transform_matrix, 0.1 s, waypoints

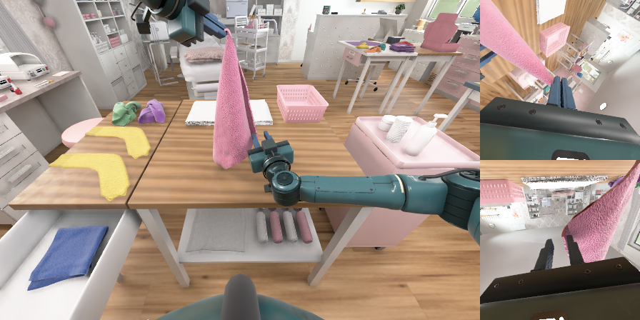R 601 -61 962, 98 19 0, -19 97 -17, 26. L 630 47 1227, 70 -57 -44, 54 2 84, 2. Base. Head 0 40. Camera 114 0 1281, 77 0 -64, 0 -100 0
right matrix: 0.035 -0.187 0.982 0.601 -0.172 0.967 0.190 -0.061 -0.985 -0.175 0.001 0.962; gripper: 0.026
left matrix: 0.469 0.542 0.698 0.630 0.824 0.016 -0.566 0.047 -0.317 0.841 -0.439 1.227; gripper: 0.002
base: 0.000 0.000 0.000
head: 0.002 0.700

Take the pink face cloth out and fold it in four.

right matrix: 0.035 -0.187 0.982 0.600 -0.172 0.967 0.190 -0.061 -0.985 -0.175 0.001 0.962
left matrix: 0.461 0.552 0.695 0.629 0.828 0.013 -0.560 0.047 -0.319 0.834 -0.451 1.226; gripper: 0.000
head: -0.006 0.698
